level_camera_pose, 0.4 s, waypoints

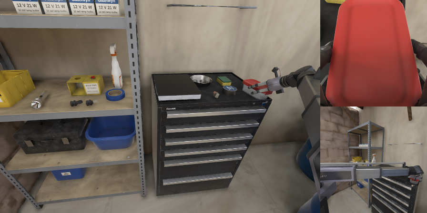R 610 394 815, -22 64 74, 96 0 29, 93, tips 18 -56 147, 18 53 147, -18 43 147, -18 -45 147. Camera 436, 1 55 84, 100 -2 0
R653598454478564574596500529093t500500500i500500500m500500500r500500500

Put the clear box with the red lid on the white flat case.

R653594454478564574596500529078t500511501i500481500m500486499r500516499
